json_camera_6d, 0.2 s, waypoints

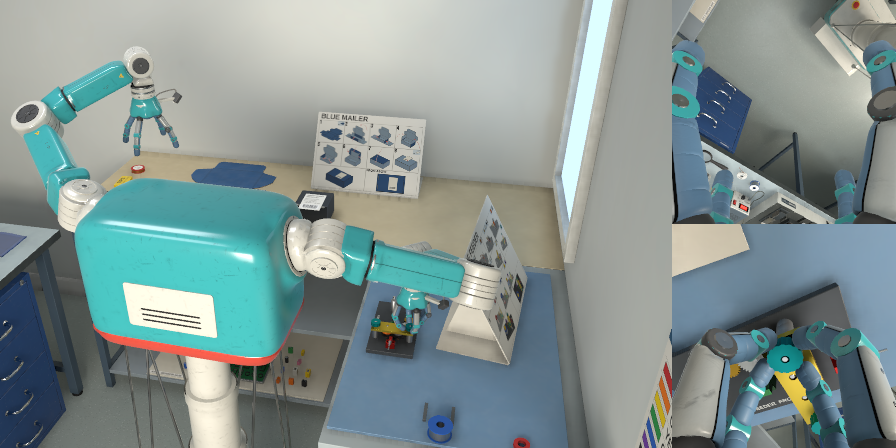R 198 267 1759, 0 87 49, -99 7 -12, 25, tips 0 -16 123, 18 0 123, 0 22 123, -19 0 124. L -496 -221 1789, 0 87 49, 97 12 -21, 126, tips 0 73 123, 73 0 123, 0 -73 123, -73 0 123. Base. Camera 1175, 0 -87 -49
{"right": {"position": [0.198, 0.267, 1.759], "rotation": [0.137, 0.488, -0.862, -0.991, 0.067, -0.119], "gripper": 0.025, "thumb": [0.000, -0.016, 0.123], "index": [0.018, 0.000, 0.123], "middle": [0.000, 0.022, 0.123], "ring": [-0.019, 0.000, 0.124]}, "left": {"position": [-0.496, -0.221, 1.789], "rotation": [0.242, -0.477, 0.845, 0.970, 0.116, -0.212], "gripper": 0.126, "thumb": [0.000, 0.073, 0.123], "index": [0.073, 0.000, 0.123], "middle": [0.000, -0.073, 0.123], "ring": [-0.073, 0.000, 0.123]}, "base": [0.000, 0.000, 0.000]}

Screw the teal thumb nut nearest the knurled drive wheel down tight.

{"right": {"position": [0.198, 0.268, 1.759], "rotation": [0.130, 0.488, -0.863, -0.991, 0.064, -0.114], "gripper": 0.006, "thumb": [0.000, -0.001, 0.114], "index": [-0.005, 0.000, 0.109], "middle": [0.000, -0.003, 0.110], "ring": [0.007, 0.000, 0.108]}, "left": {"position": [-0.496, -0.221, 1.789], "rotation": [0.242, -0.477, 0.845, 0.970, 0.116, -0.212], "gripper": 0.126, "thumb": [0.000, 0.073, 0.123], "index": [0.073, 0.000, 0.123], "middle": [0.000, -0.073, 0.123], "ring": [-0.073, 0.000, 0.123]}, "base": [0.000, 0.000, 0.000]}
